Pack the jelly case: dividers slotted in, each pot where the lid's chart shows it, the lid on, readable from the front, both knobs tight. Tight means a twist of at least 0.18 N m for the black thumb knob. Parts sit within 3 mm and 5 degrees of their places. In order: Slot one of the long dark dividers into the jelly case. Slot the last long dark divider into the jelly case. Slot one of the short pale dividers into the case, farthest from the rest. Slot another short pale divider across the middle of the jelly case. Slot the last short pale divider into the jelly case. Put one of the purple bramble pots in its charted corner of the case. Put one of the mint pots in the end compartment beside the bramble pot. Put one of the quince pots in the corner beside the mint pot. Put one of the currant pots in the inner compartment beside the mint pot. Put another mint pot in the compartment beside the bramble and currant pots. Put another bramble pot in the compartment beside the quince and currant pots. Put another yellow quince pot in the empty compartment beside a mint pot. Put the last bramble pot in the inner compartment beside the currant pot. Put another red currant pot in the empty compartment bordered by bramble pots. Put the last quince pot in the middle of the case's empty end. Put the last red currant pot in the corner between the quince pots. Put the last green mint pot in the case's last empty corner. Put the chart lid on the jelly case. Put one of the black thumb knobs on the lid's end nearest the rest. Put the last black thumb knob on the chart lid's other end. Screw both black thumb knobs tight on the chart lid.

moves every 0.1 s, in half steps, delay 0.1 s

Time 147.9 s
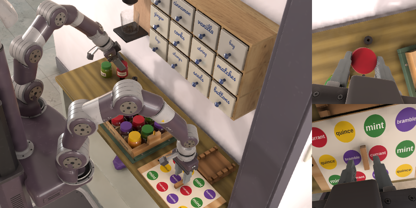C544 R541827492501600500559500419036e490722488 L477815638549586509519500402047e415719592

L534480393498514499500
L536480394498516499500
L535482398498516499500
L534482402498516499500
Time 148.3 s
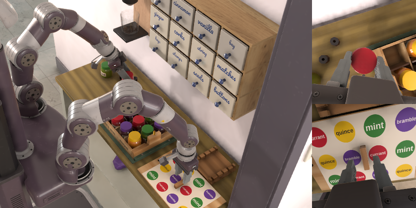C544 R541827492501600500559500419036e490722488 L485812615550587505509500400047e415715581

L530484417498516499500
L522486438498512499500
L513490462498508499500
L505494483
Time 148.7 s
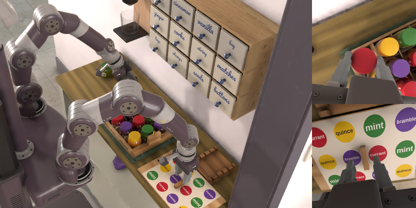C544 R541827492501600500559500419036e490722488 L491809597550587499499500400047e416713574

hold
L498498499
hold
L498504499
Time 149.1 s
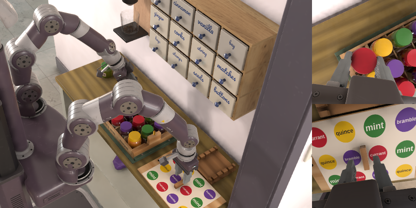C544 R541827492501600500559500419036e490722488 L492809595549587498497499400047e416713574

L499516496
L499526496
L499528498
L496534499
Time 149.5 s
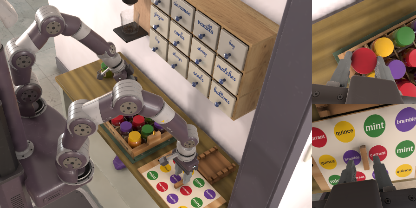C544 R541827492501600500559500419036e490722488 L492812594549587498497499400047e418714574

L496544499
L496542501e516526509
L496528501e515516506
L498514501e509508505
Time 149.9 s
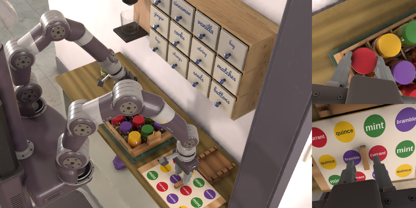C544 R541827492501600500559500419036e490722488 L492822594550587498497499400047e421720576

L498504499e504504501
Le502502501
hold
hold
L498502499500500500511
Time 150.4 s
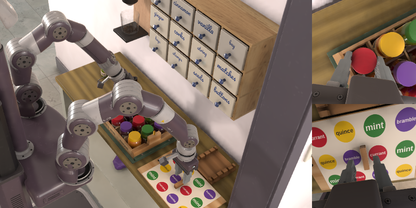C544 R541827492501600500559500419036e490722488 L492823594550587498497499400047e422721576

hold
hold
hold
L496490499
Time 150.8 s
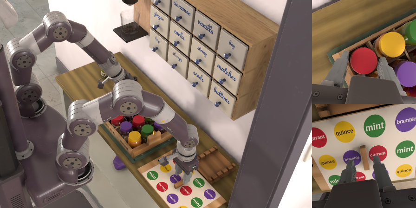C544 R541827492501600500559500419036e490722488 L492824594550587498497499400058e422721576

L496474499
L490456507501502502500
L476442525501502504500
L456446546500502508500
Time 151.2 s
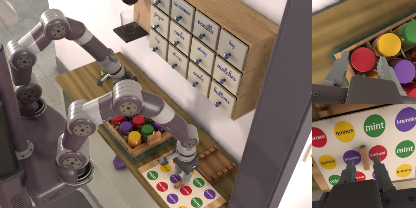C544 R541827492501600500559500419036e490722488 L491818595549587498497500400058e420717576

L440470566501504513500
L434492579500504515500
L436504588502504515500
L439510591501506517500
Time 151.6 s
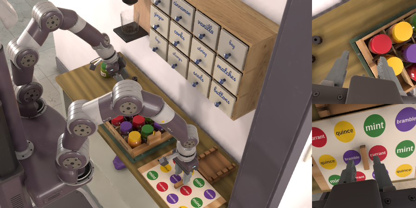C544 R541827492501600500559500419036e490722488 L480811608543590497494499400058e414712580

L441514591501506517500
L445516593503504518500
L446518595503504518500
L449516594504504516500
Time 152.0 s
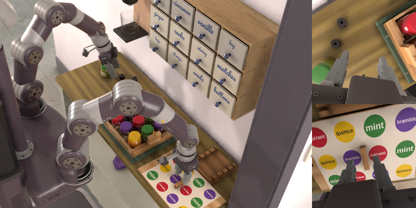C544 R541827492501600500559500419036e490722488 L468814627532595496490499401058e414715590

L451518586504504516500
L461514572503504513500
L470510554504502509500
L480506534502500507500
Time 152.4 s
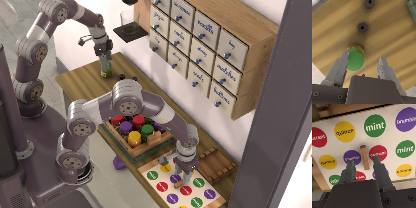C544 R541827492501600500559500419036e490722488 L458818647520598496486499401058e415721602

hold
L498500501502500501500
hold
hold
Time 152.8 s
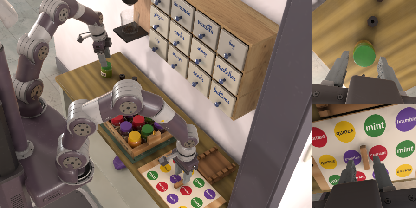C544 R541827492501600500559500419036e490722488 L456819650518598497486499401058e415722604

L499512496500500500507
L500526494
L499532496
L499530498
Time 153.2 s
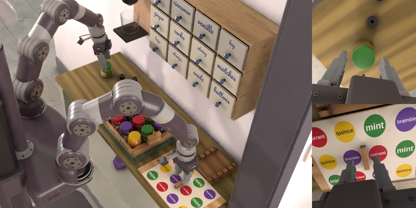C544 R541827492501600500559500419036e490722488 L456821649518598497486499401065e416723604

L498518499
hold
hold
hold
L499498498500500500460
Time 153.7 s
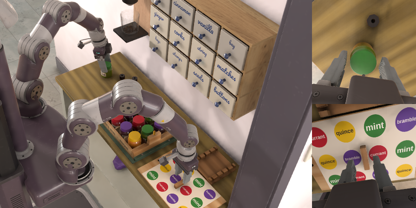C544 R541827492501600500559500419036e490722488 L456826649518598497486499401065e417725606

L499498498500500500460
L498498499500500500460
L498498499500500500490
L498498499500500500490
L498498499500500500490
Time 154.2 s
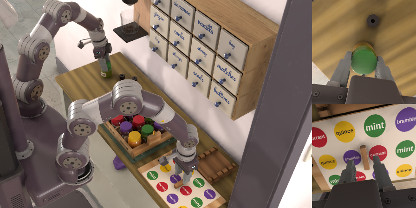C544 R541827492501600500559500419036e490722488 L456826649518598497486499401047e417725605

L498490499
L498474499
L496454486
L489436464
L480440438
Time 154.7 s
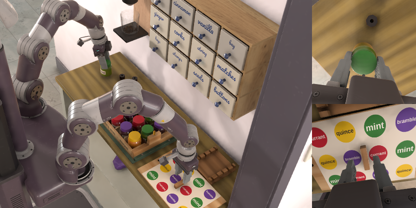C544 R541827492501600500559500419036e490722488 L456821648518598497486499401047e416722603

L472462413500502500500
L472484401
L475492395
L482496393
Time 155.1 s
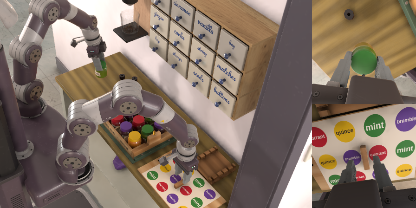C544 R541827492501600500559500419036e490722488 L451812631518598498486501401047e409712589

L491496393
L499496392
L510494393496502499500
L523494396e490486462
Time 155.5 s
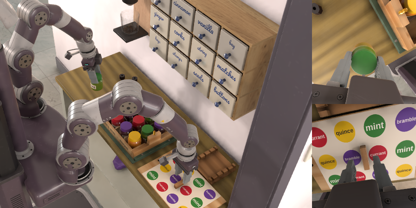C544 R541827492501600500559500419036e490722488 L449812608518598498486501401047e403707574

L535496400e502488471
L546496405498502499500
L554496411
L551494429
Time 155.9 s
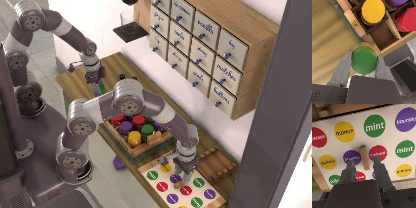C544 R541827492501600500559500419036e491721488 L457811587518598498485500401047e403705567

L540496453
L524496474
hold
hold
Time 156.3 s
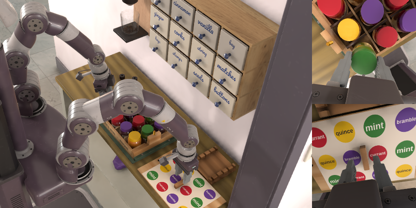C544 R541827492501600500559500419036e491721488 L465811576518598497484500401047e407706565

L498498499
hold
Re494506500 L498504499e496512499
L499514498
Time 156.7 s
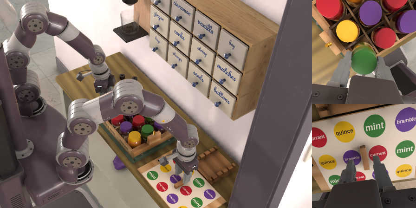C544 R541827492501600500559500419036e491721488 L466811576518598497484500401047e407706565

L499520498
L498526499
L496534499
L496542499
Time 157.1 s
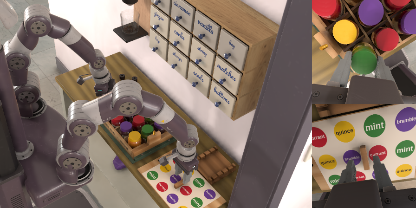C544 R541827492501600500559500419036e490722488 L466817576518598497484500401047e409708566

L498538499
L498526501
L496514501
hold
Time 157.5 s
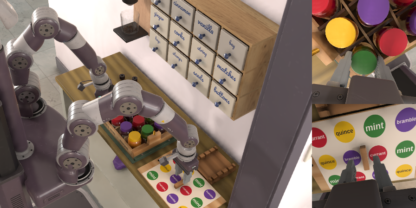C544 R541827492501600500559500419036e490722488 L466824576518598497484500401047e415711567

hold
hold
L498502499500500500510
hold
hold
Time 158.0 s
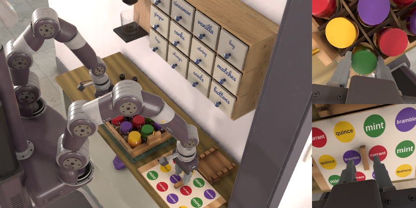C544 R541827492501600500559500419036e490722488 L466824576518598497484500401054e416711567

hold
R497506497501500498500 L496488499
R493522494501500496500 L496472499
R493534494 L494452513499500502500
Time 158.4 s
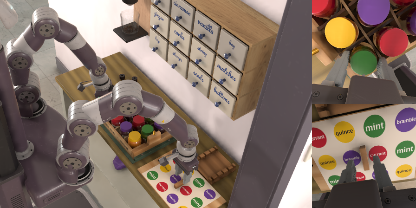C544 R541828492501600500559500419036e490722488 L466824576518598497484500401057e415711567

R495538496501500498500 L487434538501500504500
R498528499 L480436565502500509500
R498512501 L473454590503500511500
L469472603503500513500
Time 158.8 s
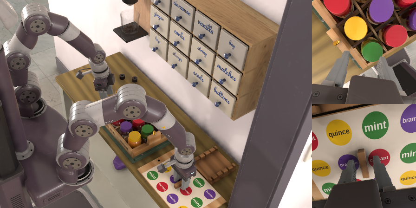C544 R540836491502600501559500419036e493726488 L464812583515599497484500401057e407707567

L465482609503500513500
R498498499 L465488609504500514500
L466494607504500514500
L472498592505500512500
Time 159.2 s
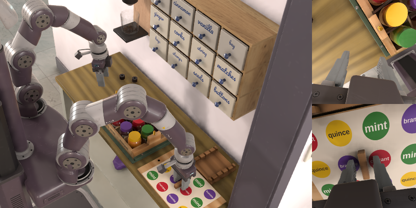C544 R540836491502600501559499419036e493726488 L457807606506600498484499401057e408708575

L479498567504500509500
L487498540
hold
L495500503
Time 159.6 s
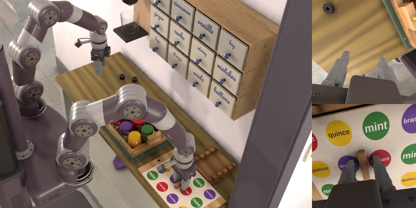C544 R540836491502600501559499419036e493726488 L453807620500600499484499401057e411710582

hold
hold
R498498499500500500464
hold
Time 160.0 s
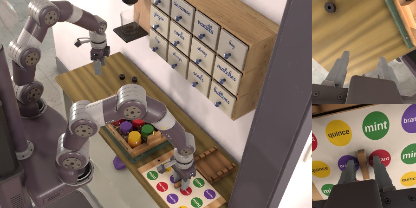C544 R540836491502600501559499419036e493726488 L452807621500600499484499401057e411710582

hold
hold
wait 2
R500490500
R500474500
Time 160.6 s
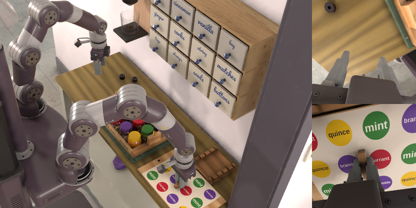C544 R540836491502600501559499419013e493726488 L452807621500600500484499401057e411710582

R498448501
R493420504
R488404513
R482400526
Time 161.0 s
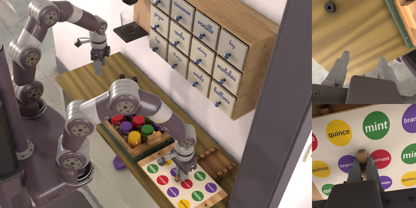C544 R540823492503600501559499419013e488721488 L452807621500600500484499401057e411710582

R471416544
R457438563
R447462578
R443484586
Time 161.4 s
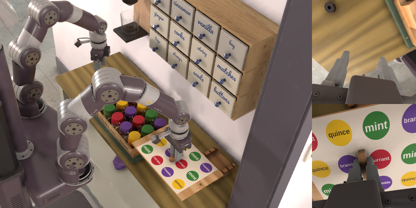C544 R533807503503600500559498419013e475712490 L452807621500600500484499401057e411710582

R442496588
R442500589
R442500589
R440500589
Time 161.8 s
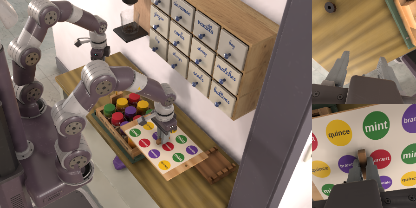C544 R521807522503600500559498419013e468710496 L452807621500600500484499401057e411710582

R440502589
R440502589
R442500589
R442500589
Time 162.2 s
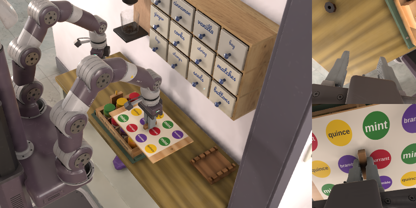C544 R508807542503600500559498419013e464711502 L452807621500600500484500401057e411710582

R442500588
R443502584
R453500572
R465500550
